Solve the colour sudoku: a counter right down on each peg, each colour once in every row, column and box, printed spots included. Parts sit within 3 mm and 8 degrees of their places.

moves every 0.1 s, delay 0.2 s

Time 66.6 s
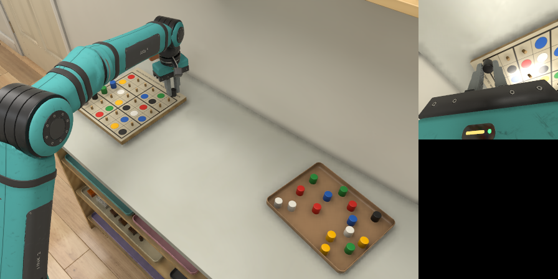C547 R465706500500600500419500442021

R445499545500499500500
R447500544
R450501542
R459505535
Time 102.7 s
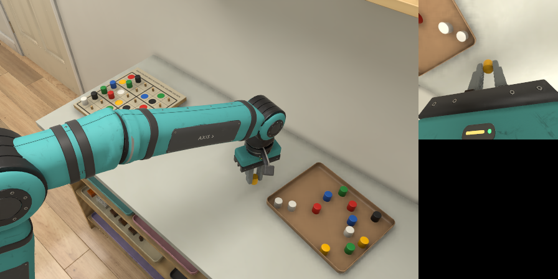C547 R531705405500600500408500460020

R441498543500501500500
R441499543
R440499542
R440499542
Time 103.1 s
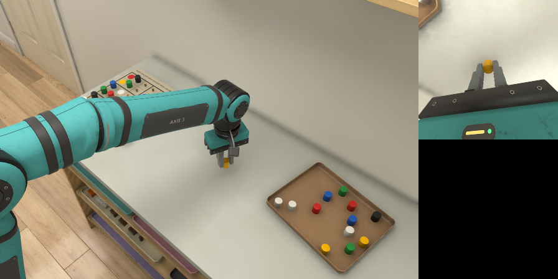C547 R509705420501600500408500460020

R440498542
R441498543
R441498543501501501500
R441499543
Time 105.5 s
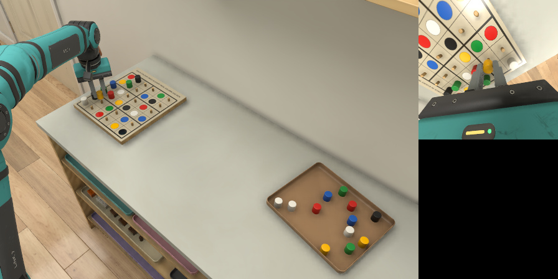C547 R403708497500600499407500463020

hold
hold
R500498498
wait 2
R500499499
R500502499
R500504499
R500506498
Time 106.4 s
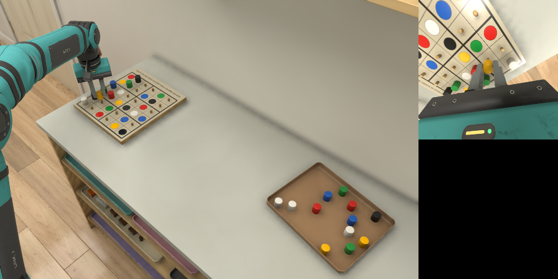C547 R403708497500600500407500463020

R500506499
R500506499
R500506499
R500506499
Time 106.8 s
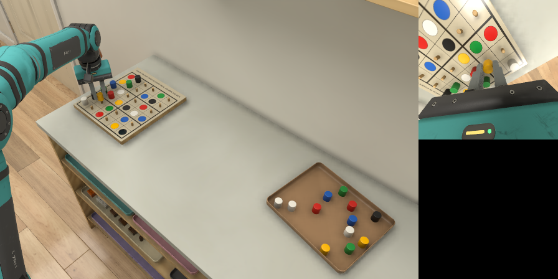C547 R403711497500600500407500463020

R500506499
R500506499
R500506499
R500504499
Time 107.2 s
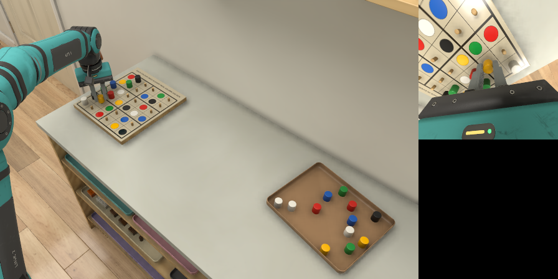C547 R403713497500600500407500463020

hold
hold
hold
R499499498500500500510
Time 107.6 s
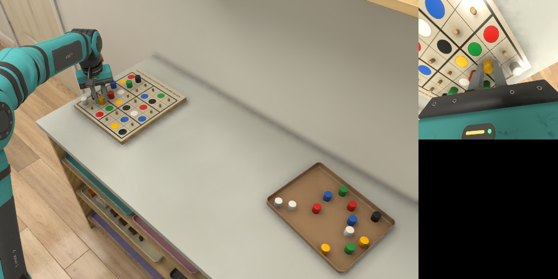C547 R403715497500600500407500463020

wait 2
R500499499
R500496499
R501484499
R506472496
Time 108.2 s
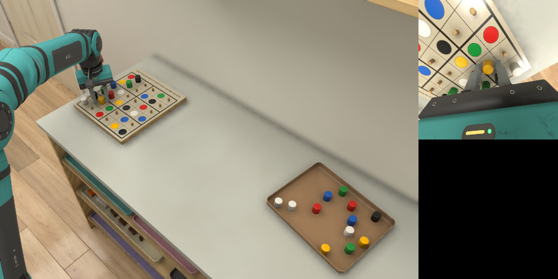C547 R403715497500600500407500463030

R522469486
R539474475
R552484467501501500500
R558491463
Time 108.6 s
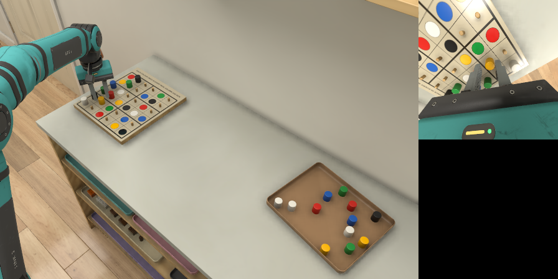C547 R405709496500600500407500463030

R560496462
R561497462
R561498462
R561498461
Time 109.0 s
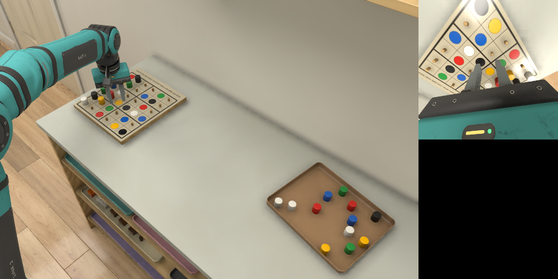C547 R423705485499600500407500464030

R560499461
R560498461499501499500
R560499462
R561499462
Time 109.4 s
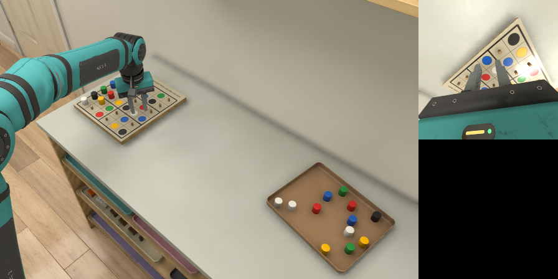C547 R444705473499600501407500464030

R561499462
R561498461
R561498461
R561498462
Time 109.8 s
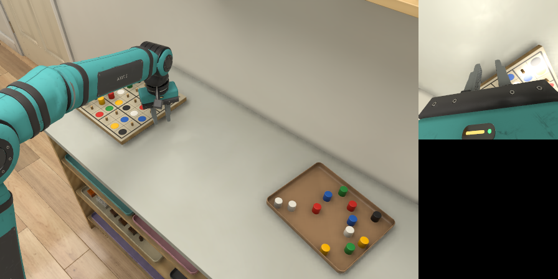C547 R464705461500600500406500465030

R561498462500501499500
R561498462
R561498462
R561499462
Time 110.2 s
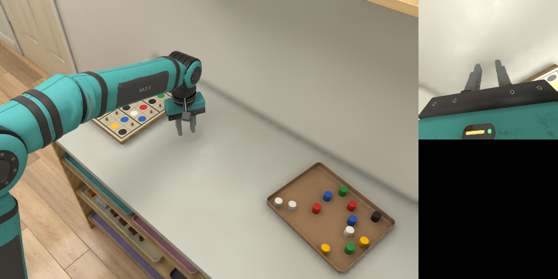C547 R484705448500600500406500465030

R561499462
R561499462500501500500
R561498462
R561498462
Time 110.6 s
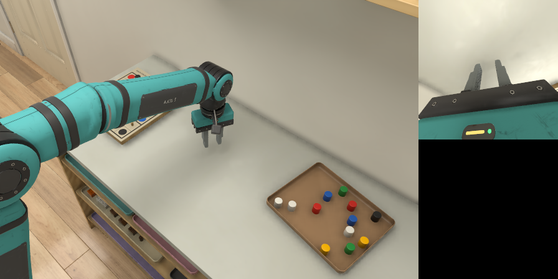C547 R502705438500600500406500466030

R561499461
R561499461
R561499461
R561499462
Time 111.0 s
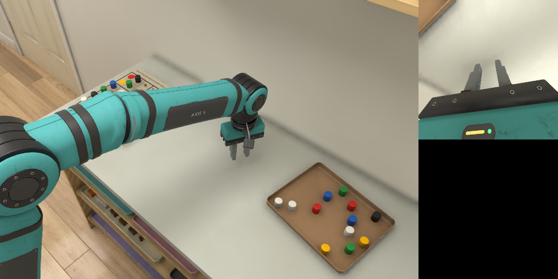C547 R522705426499600501406499466030

R561498462499501499500
R561499462
R561499462
R561499462
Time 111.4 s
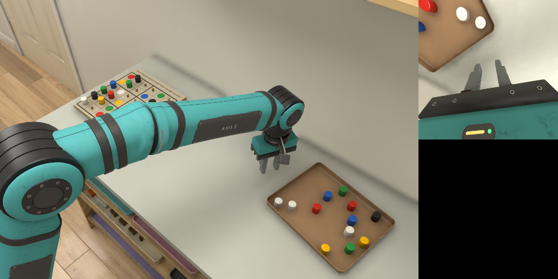C547 R544705412499600500406500467030

R560499462
R560499462
R560500462500501499500
R560503463
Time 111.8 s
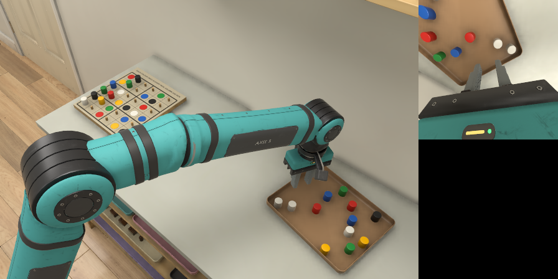C547 R562705401500600500406500467030

R557507464
R552512467
R540518474
R527520482
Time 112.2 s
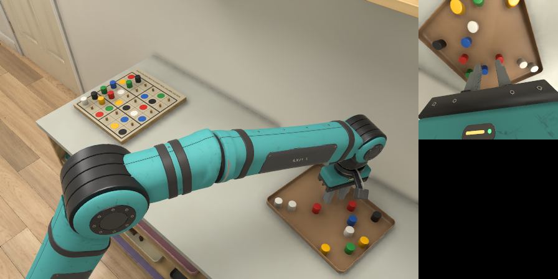C547 R585706388500600500405500468030

R514515491
hold
hold
hold
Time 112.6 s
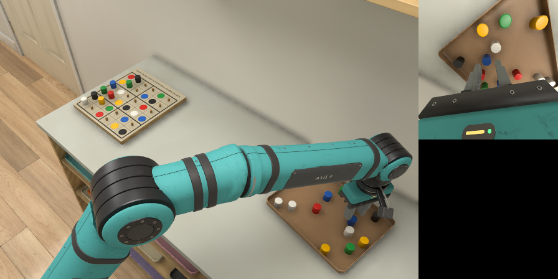C547 R596712381500600500405500468030

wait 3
R498499501
hold
hold
R499498501
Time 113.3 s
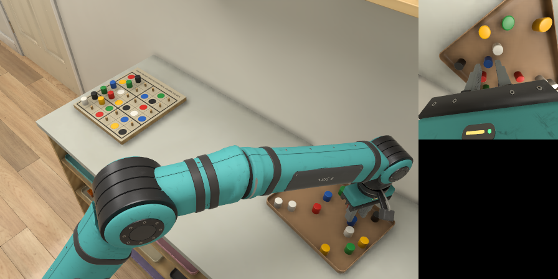C547 R596713381500600500405500468030

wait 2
R499500500
R499507500
R500515500
R500518501
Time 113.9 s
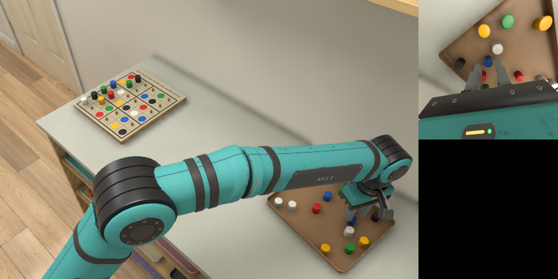C547 R596713381500600500405500468030

R500515501
R499508500
hold
hold
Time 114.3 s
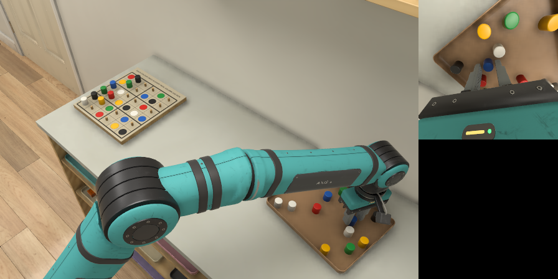C547 R596718381500600500405500468030

R499499500500500500482
hold
hold
hold
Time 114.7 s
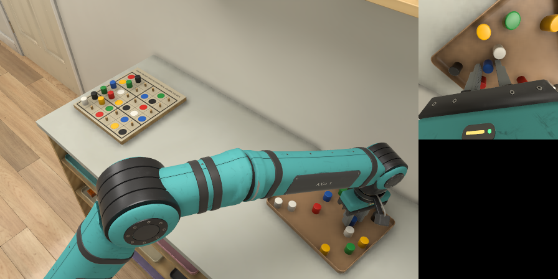C547 R596719381500600500405500468030

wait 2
R499485500
R496471502
R483460509
R467459517
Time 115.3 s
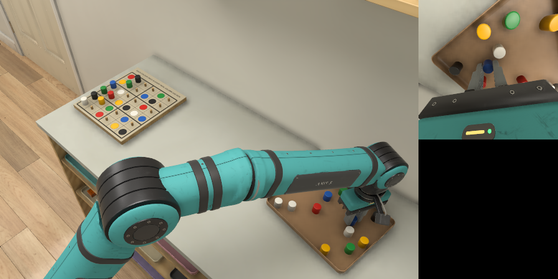C547 R596718381500600500405500468021

R452469525
R443481531500499500500
R438491534
R436496535500498501500
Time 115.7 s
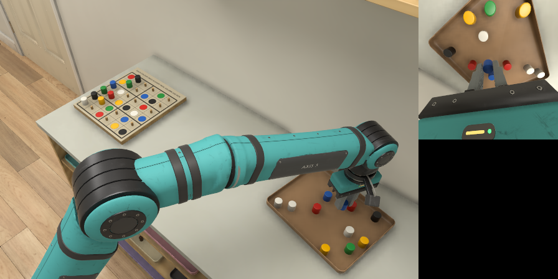C547 R586706387501600500405500468021

R435498534
R435499534501498501500
R435499534
R436498534501498500500
